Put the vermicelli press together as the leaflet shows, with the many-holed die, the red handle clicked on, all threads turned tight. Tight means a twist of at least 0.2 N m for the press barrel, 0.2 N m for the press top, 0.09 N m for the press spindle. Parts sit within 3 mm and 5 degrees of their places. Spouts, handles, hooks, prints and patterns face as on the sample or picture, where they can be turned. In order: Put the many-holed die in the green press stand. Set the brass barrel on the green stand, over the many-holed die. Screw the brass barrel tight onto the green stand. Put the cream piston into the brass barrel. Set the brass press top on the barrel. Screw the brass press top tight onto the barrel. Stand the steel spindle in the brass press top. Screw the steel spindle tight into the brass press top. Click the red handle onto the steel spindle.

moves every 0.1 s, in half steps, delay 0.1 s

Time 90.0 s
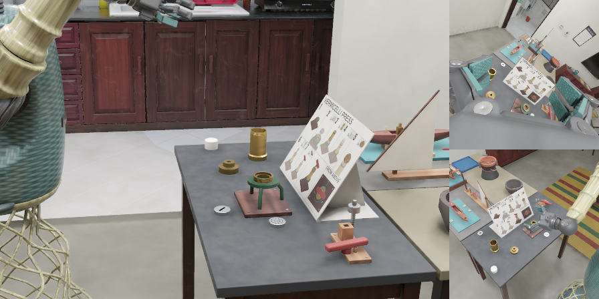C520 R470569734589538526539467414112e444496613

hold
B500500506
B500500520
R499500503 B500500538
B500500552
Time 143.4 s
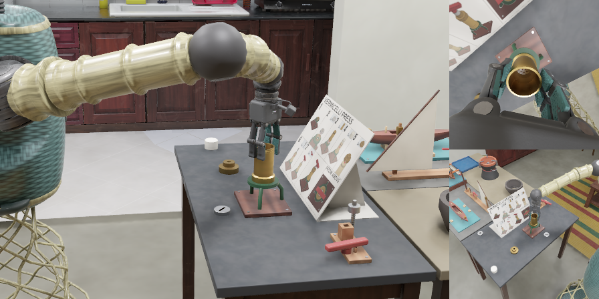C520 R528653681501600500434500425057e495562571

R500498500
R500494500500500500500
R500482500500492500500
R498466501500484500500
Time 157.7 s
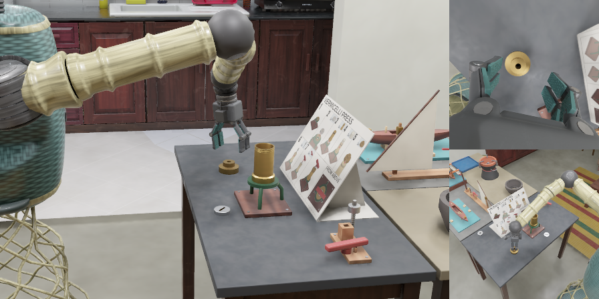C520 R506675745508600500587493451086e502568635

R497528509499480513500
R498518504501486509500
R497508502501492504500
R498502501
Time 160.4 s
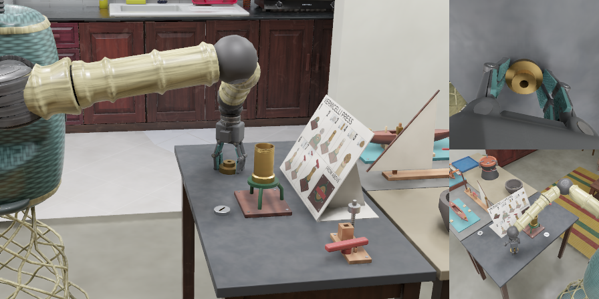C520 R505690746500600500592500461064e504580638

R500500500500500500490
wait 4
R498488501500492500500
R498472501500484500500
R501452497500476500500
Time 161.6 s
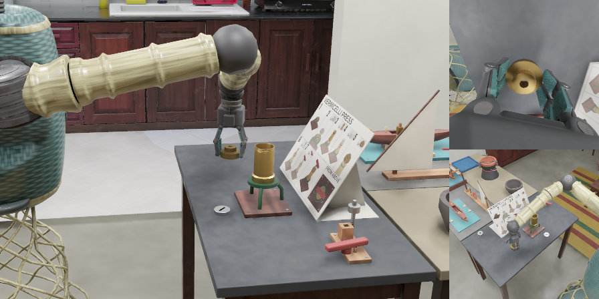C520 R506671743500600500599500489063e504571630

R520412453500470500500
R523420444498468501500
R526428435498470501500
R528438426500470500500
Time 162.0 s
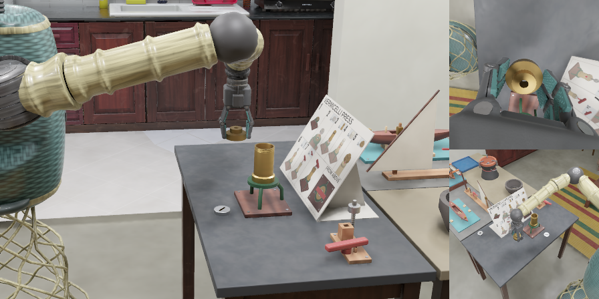C520 R511654731500600500599500513063e503563616

R532446421500470500500e495490412
R534454417498470501500
R535462415498470501500
R534468413498470501500
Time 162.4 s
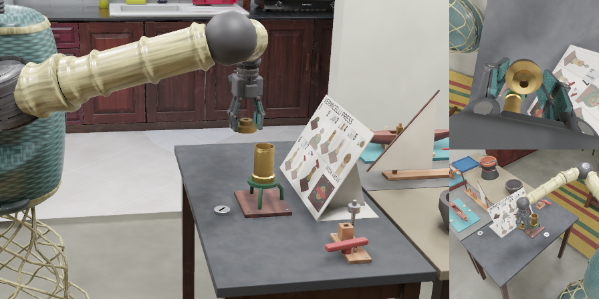C520 R518644713500600501593500535063e501561596

R534474410498470501500
R534484413500470500500
R531492420500470500500
R527498432497470499500
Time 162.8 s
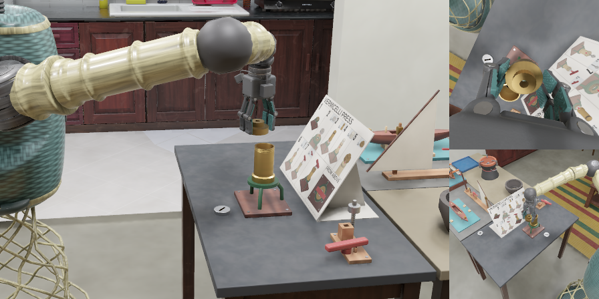C520 R525640694500600501583500556063e498562578

R525502443497470499500
R519504456500468500500
R513504465500470500500
R508504476500472500500
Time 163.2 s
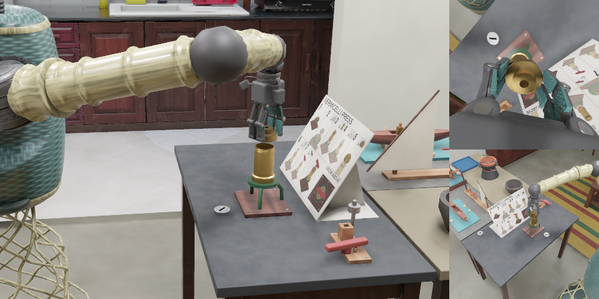C520 R530641683500600500567500574063e495565569

R506504484500474500500e499516484
R503502491499480498500
R501500494499488498500
R501498497500494500500
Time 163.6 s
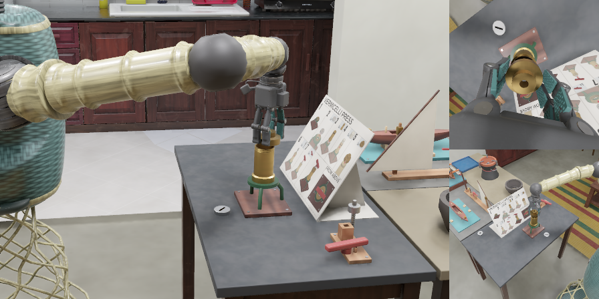C520 R531642680500600500555500583063e495567567

hold
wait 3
R498498501
R497498502
hold
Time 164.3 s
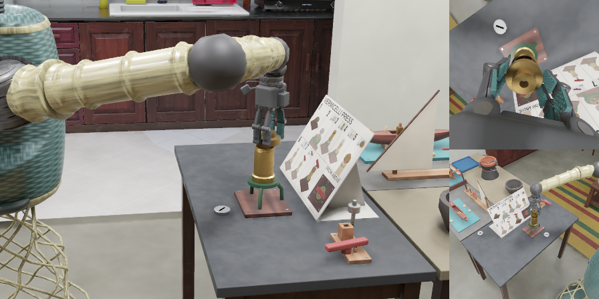C520 R531642680500600500554500584063e495567567

hold
hold
R492500503
R487502506
R487506506
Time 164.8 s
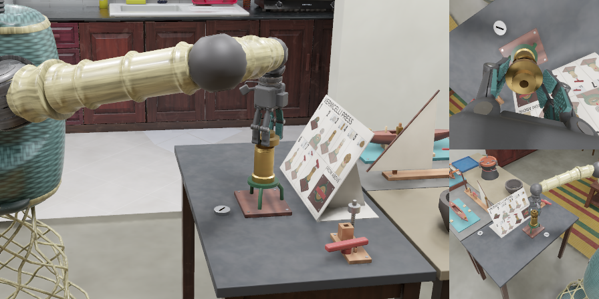C520 R529643681500600500554500584063e495567567

R491508504
R494510502
R498512501
R498512501
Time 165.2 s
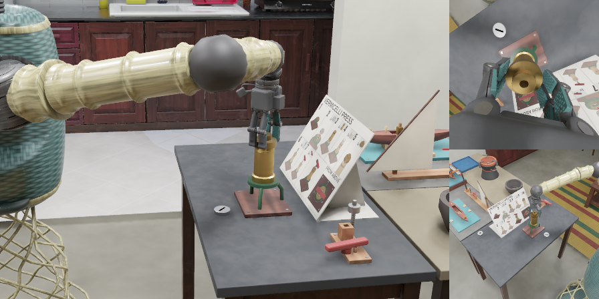C520 R528645681500600500554500584063e496568567

R498508501500504500500
R498504501500526500500
R498504501500554500500
R498504501500580500500
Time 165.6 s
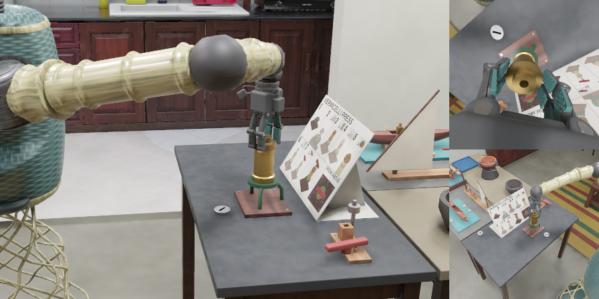C520 R528646681500600500570500571063e496567568

R498504501500596500500e498490504
R498504501500602500500
R497504499500604500500
R496504501500604500500
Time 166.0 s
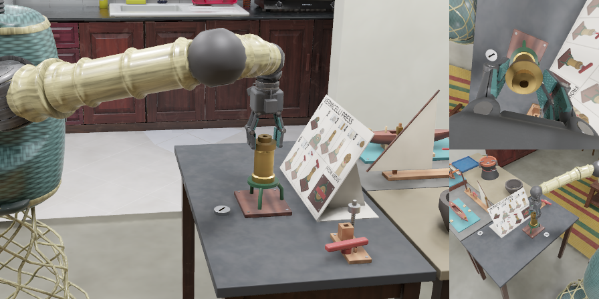C520 R528646681500600500600500504063e495563569

R496504501500604500500e498488504
R496504501500604500500
R496504501498604501500
R496504501498604501500
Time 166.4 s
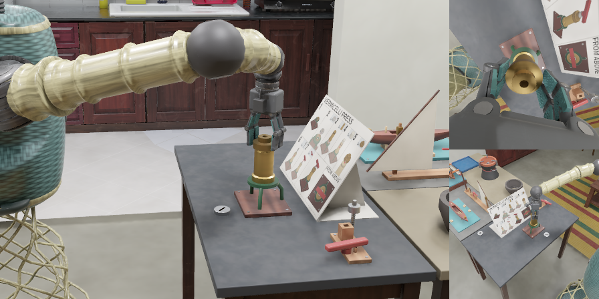C520 R528646681500600500573500432063e494560570

R496504501500604500500
R494504502498604501500
R494504502498604501500e498484511
R494504502498604501500
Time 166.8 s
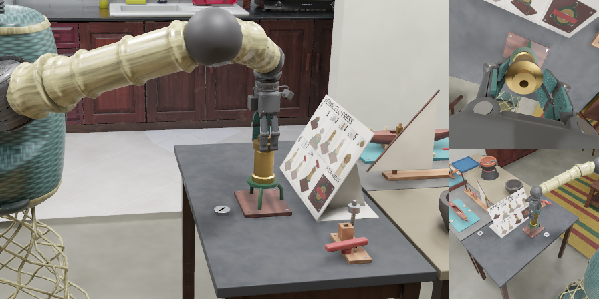C520 R528646681501600500504500400063e493555572

R494502502501604502500
R494502502501604502500
R495502503499604503500
R495502503501604502500e495476518
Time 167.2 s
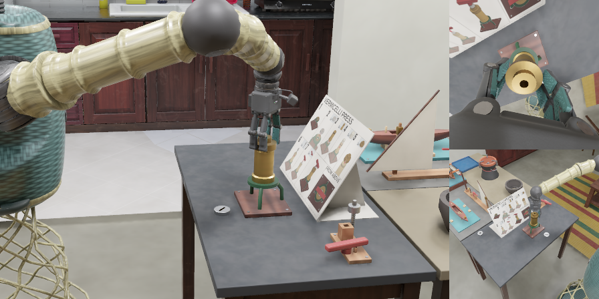C520 R528646681501600500432500427063e491549574

R495502503501604502500
R495502503501598502500
R495502503500576500500e496482515
R495502503500550500500
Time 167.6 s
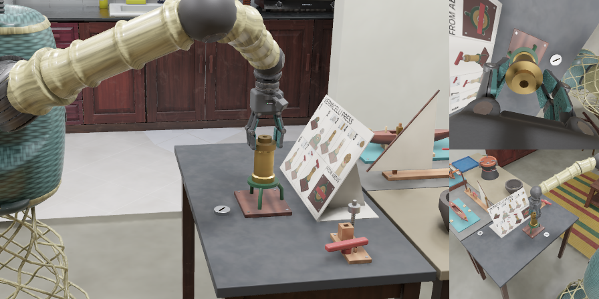C520 R528646681500600500401500487063e490543577

R495502503501526502500
hold
hold
R496504505500494500513
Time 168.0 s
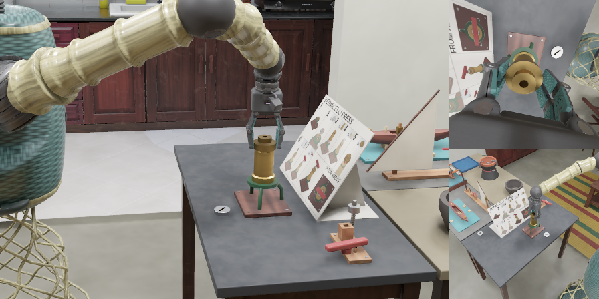C520 R528646681500600500400500498063e489542578

R496504505500482500500
R497502502501448502500
R500498500501414502500
R501500497500400500500
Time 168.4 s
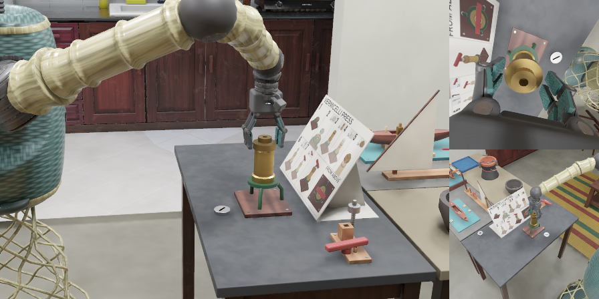C520 R528647682500600500408500461077e491546576

R500500500500398500500
R498500501500396500500e509532484
R500500500500396500500
R500500500500396500500
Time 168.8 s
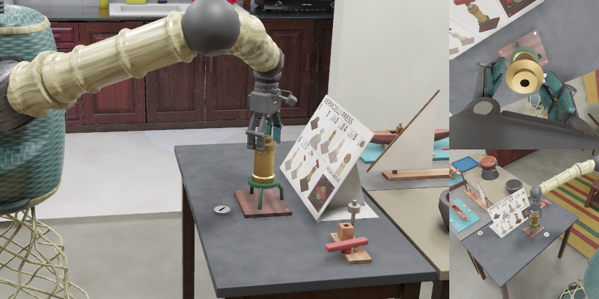C520 R528647681500600500462500407077e492552573

R501500502500396500500
R498498501500396500500e506528487
R498498501500398500500
R500500500501398502500
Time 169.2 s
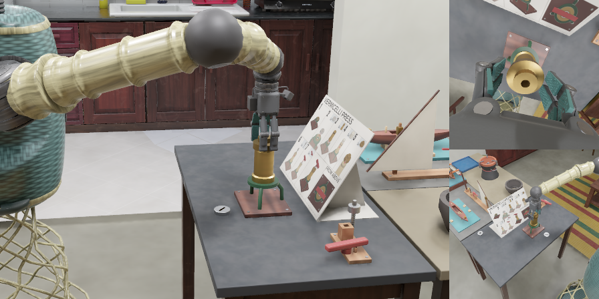C520 R528647682500600500539499408077e494557571

R500500500501396502500
R500502500500396500500
R498500501502396499500
R500498500502396499500e504524488
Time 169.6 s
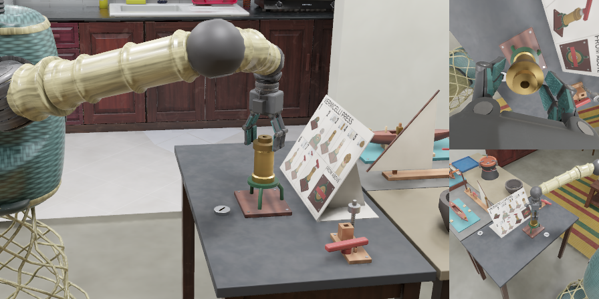C520 R528647682500600500593500464077e494562569

R500500500500396500500
R500500500500396500500
R498500501500396500500
R498500501500398500500
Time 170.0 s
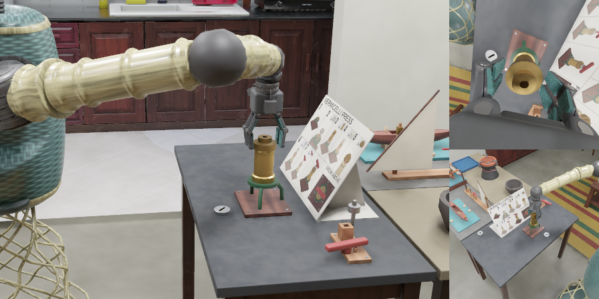C520 R528647681500600500591500541077e495566568

R500498500500398500500e504520495
R500498500500396500500
R500502500500396500500
R500500500500398500500
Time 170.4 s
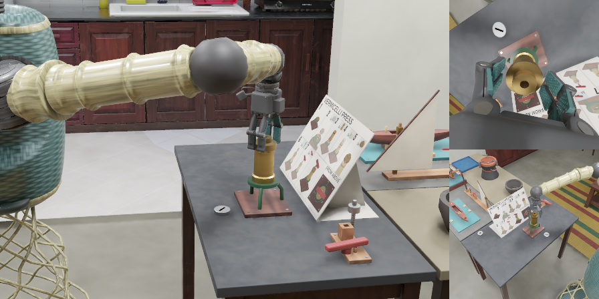C520 R528647681500600500535500594077e496569567

R500500500500400500500
R500500500500402500500e502518496
R500500500500402500500
R500500500500402500500
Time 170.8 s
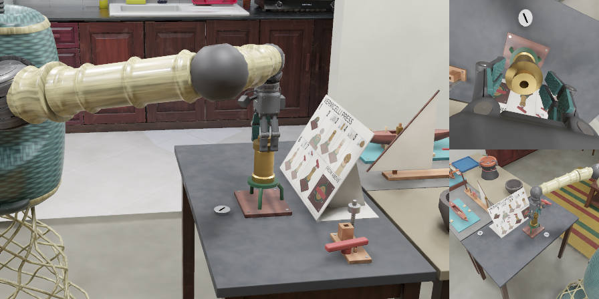C520 R528647681500600500461500592077e496573567

R499498503502402499500
R498498501500418500500
R500500500500444500475
R500500500500474500500
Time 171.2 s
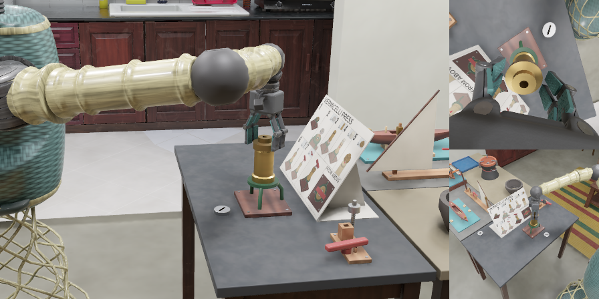C520 R528647681500600500416500554076e497574566

R498500501500498500500
R500500500500536500500e501502502
R500500500499576498500
R500500500499596498500
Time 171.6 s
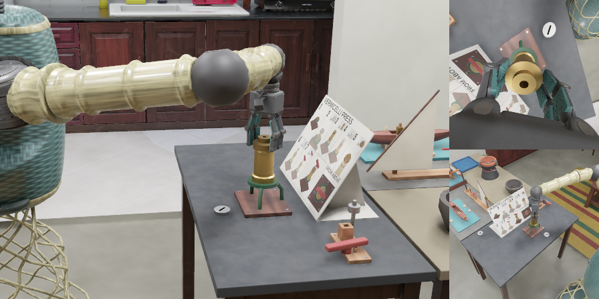C520 R528647681500600500432500573064e497574566

R500500500500602500500e498492501
R500500500498602501500
R500500500498600501500
R500500500498600501500
